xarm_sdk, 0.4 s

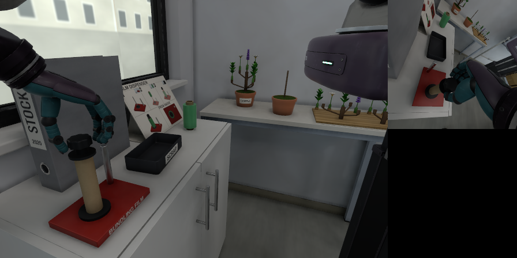R 573 148 182, 0 0 -100, -50 -87 0, 47, tips 15 16 125, 21 78 126, 4 78 125, -13 78 121, -27 80 110. Base. Camera 293 467 344, 19 -91 -36, -98 -19 -1
arm.set_servo_cartesian([573.4, 147.7, 181.8, 179.9, -0.1, -29.8])
arm.set_gripper_position(419)
arm.move_thumb(15.1, 15.8, 124.6)
arm.move_index(20.7, 77.9, 125.7)
arm.move_middle(4.2, 78.3, 125.5)
arm.move_ring(-12.6, 78.0, 121.4)
arm.move_little(-27.2, 80.2, 109.6)
base.move(0.0, 0.0, 0.0)

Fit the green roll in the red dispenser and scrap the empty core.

arm.set_servo_cartesian([572.7, 148.0, 181.9, 179.9, -0.2, -34.6])
arm.set_gripper_position(418)
arm.move_thumb(14.6, 15.9, 124.6)
arm.move_index(20.5, 78.3, 125.7)
arm.move_middle(4.6, 78.4, 125.7)
arm.move_little(-27.1, 80.2, 109.6)
base.move(0.0, -0.1, 0.0)
